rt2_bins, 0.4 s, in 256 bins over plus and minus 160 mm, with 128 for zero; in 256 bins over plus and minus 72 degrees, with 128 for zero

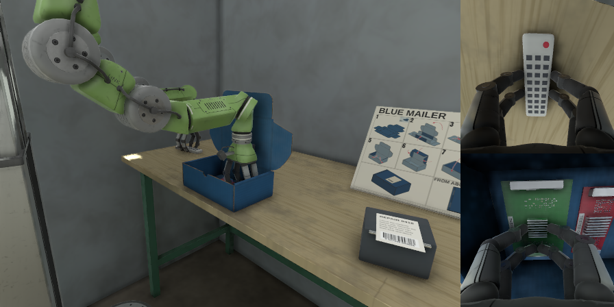R 466 -130 820, 0 0 -100, -17 99 0, 30, tips 19 -22 147, 18 24 147, -18 8 142, -18 -9 142. L 533 416 817, 0 0 -100, 94 35 0, 41, tips 18 28 147, 18 -29 147, -18 -29 147, -18 28 146. Base. Camera 5 -780 1165, 52 81 -28, 84 -54 1

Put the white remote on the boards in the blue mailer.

0 128 128 128 128 128 128 153 128 118 128 128 138 128 128 142 130 128 114 130 128 128 128 128 128 128 210 128 115 122 128 148 119 128 148 120 128 108 119 128 128 128
